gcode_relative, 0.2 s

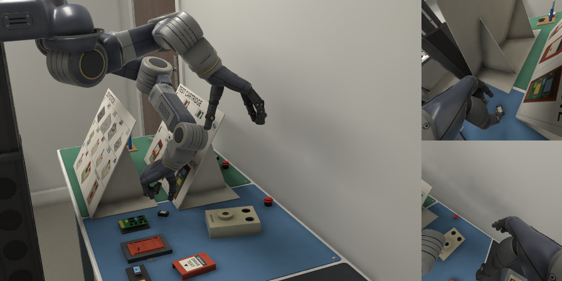R 392 -333 321, 0 0 -100, 100 0 0, 96, tips 15 -12 123, 21 106 124, 4 106 125, -13 107 122, -28 104 102. L 272 -104 61, 12 17 -98, 80 -60 0, 23, tips 15 -20 124, 15 -73 125, 7 -44 74, -10 -40 66, -21 -39 60. Base. Camera -39 -1336 666, 33 88 -34, 93 -36 -4

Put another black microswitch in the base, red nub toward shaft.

T2 G91 G1 X-1.1 Y-3.2 Z-2.2 A-0.1 B0.0 C-1.1 S23.7
